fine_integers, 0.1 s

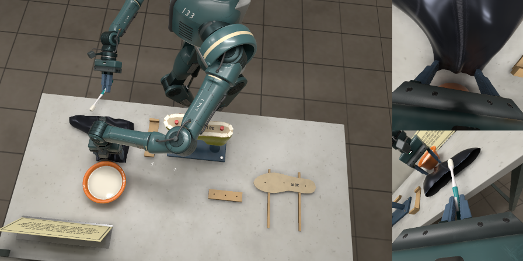R 448 -39 36, 45 76 -47, 68 -63 -38, 12. L 531 236 25, 5 7 -100, -87 50 -1, 85. Base. Camera 437 730 1346, -18 -32 -93, -91 41 4
44755,-3924,3587,-21285,-6526,-9865,1152,53077,23639,2516,-15403,26505,529,8538,0,0,0

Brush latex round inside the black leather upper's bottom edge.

44970,-3995,3656,-20905,-9141,-11985,0,52979,23683,2175,-15391,26514,538,8537,-21,6,1
